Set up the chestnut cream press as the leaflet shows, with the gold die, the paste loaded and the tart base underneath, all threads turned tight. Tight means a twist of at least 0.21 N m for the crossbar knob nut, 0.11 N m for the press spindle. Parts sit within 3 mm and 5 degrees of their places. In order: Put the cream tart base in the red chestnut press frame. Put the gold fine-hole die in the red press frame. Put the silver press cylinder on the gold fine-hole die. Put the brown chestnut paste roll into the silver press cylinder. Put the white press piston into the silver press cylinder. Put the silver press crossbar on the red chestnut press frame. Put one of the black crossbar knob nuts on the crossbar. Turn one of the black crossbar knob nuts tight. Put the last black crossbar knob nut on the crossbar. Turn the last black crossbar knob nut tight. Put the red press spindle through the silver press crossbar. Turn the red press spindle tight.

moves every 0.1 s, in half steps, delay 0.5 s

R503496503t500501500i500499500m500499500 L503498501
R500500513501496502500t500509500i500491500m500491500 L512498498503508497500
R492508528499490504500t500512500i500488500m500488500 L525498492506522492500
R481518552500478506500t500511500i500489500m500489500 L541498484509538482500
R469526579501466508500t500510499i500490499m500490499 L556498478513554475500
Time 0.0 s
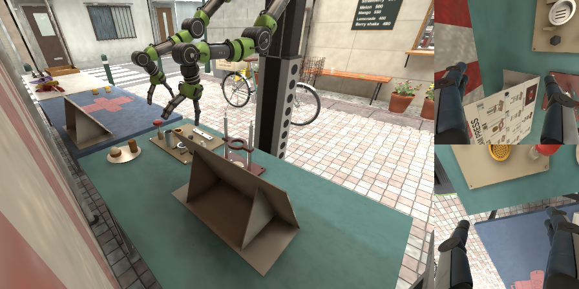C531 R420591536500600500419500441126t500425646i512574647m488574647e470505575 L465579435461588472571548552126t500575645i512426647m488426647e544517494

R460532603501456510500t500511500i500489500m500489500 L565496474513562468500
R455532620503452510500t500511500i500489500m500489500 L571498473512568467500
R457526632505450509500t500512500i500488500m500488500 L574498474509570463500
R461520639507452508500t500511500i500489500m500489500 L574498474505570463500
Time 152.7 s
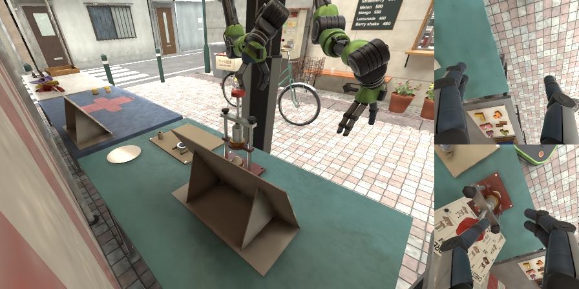C531 R534552440500600500592501540057t500463646i512538647m488538646e527525524 L620580408500600500591500542126t500575645i512426647m488426647e614510485

R463500592500490500500
R511500593500492500500
R550502576500492500500t500504500
R579502537500490500500t500505500
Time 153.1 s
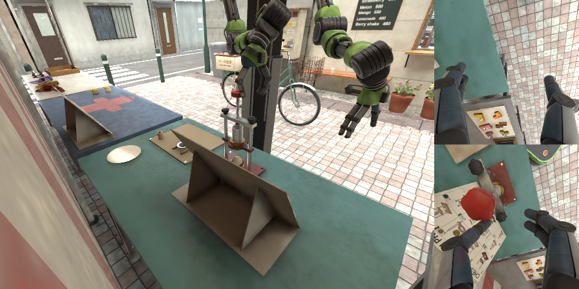C531 R529553428500600501589500545057t500464645i512538647m488538646e526521517 L621580407500600501591500542126t500575645i512426647m488426647e614510485

R590502498500490500500t500506499
R572502451500488500500t500506499
R539502420500488500500
R491504415502488499500t500499500
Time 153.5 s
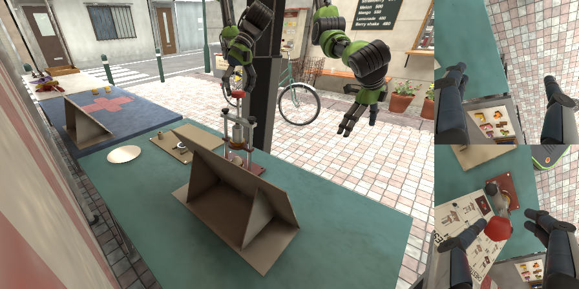C531 R521553438500600500587500550064t500457646i512538647m488538646e521528527 L620580408500600500591500542126t500575645i512426647m488426647e614511486

R450502430500490500500t500497501
R418500468499490498500t500496501
R406500510499490498500t500495501
R421500553499490498500t500495501
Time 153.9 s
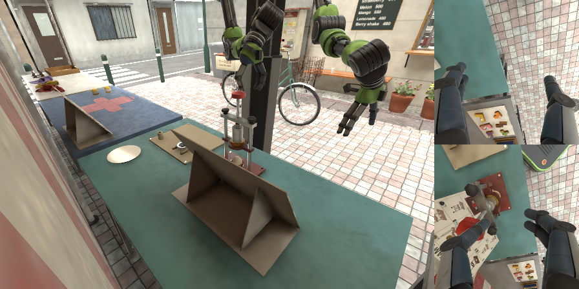C531 R533553442500600500584500554056t500464645i512538647m488538646e526528529 L620580408500600500591500542126t500575645i512426647m488426647e614510485

R450502584500492500500
R497502594498492501500
R538502584500492500500t500504500
R572502552500490500500t500505499
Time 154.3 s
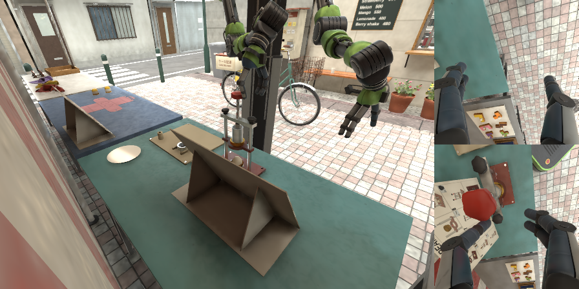C531 R530554429500600501581500559056t500464645i512538647m488538646e525524521 L621580407500600501591500542126t500575645i512426647m488426647e614510485

R590502513500490500500t500507499
R581502463500488500500t500507499
R554502426500488500500
R506502414502488499500
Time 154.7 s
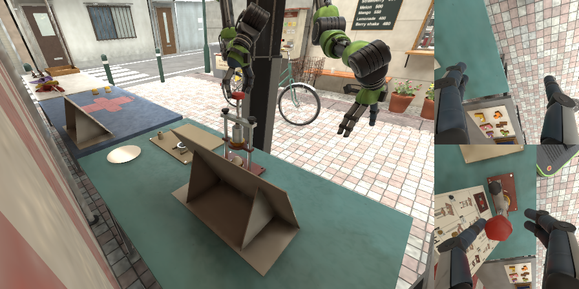C531 R520554438500600500578500563064t500456646i512538647m488538646e520530530 L620580407500600500591500542126t500575645i512426647m488426647e614511486

R460502423500488500500t500497501
R423500458500490500500t500496501
R406500497497490499500t500496501
R414500541497490499500t500496500
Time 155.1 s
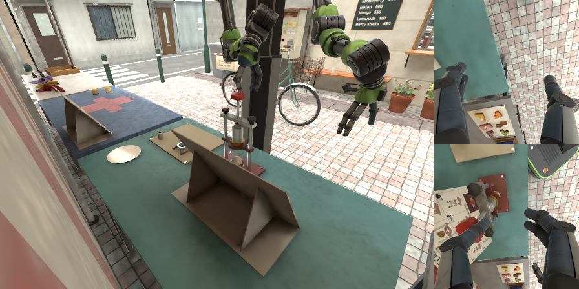C531 R531554444500600499575500566057t500464645i512538647m488538646e524531533 L620580408500600500591500542126t500575645i512426647m488426647e614510485

R438502575500492500500
R484500592500492500500
R525502589500492500500t500504500
R562502560500490500500t500505500
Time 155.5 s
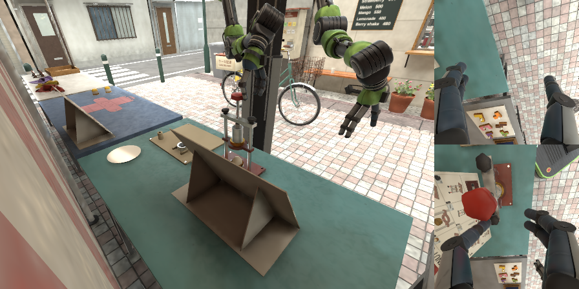C531 R529555431500600501570500571057t500464645i512538647m488538646e524526524 L621580407500600501591500542126t500575645i512426647m488426647e614510485

R585500521500490500500t500507500
R587500470500488500500t500506500
R574500425500486500500
R532500410500488500500
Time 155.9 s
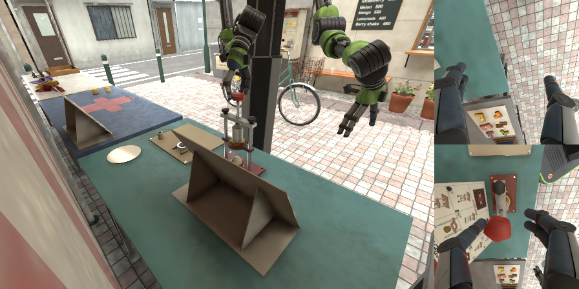C531 R518555438500600500567500574064t500456646i512538647m488538646e519531532 L620580407500600500591500542126t500575645i512426647m488426647e614511486

R492500416502490499500t500495500
R474498447t500496500
R477496476499496498500
hold
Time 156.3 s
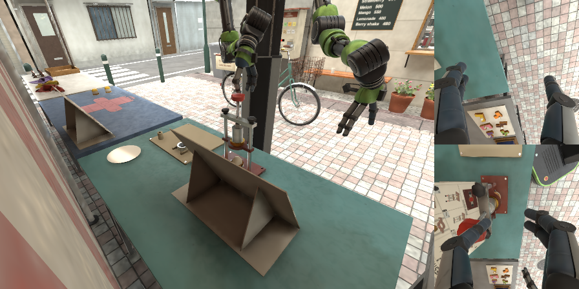C531 R528556445500600500564500577055t500466645i512538647m488538646e521533536 L620580408500600500591500542126t500575645i512426647m488426647e613510485

hold
hold
hold
hold
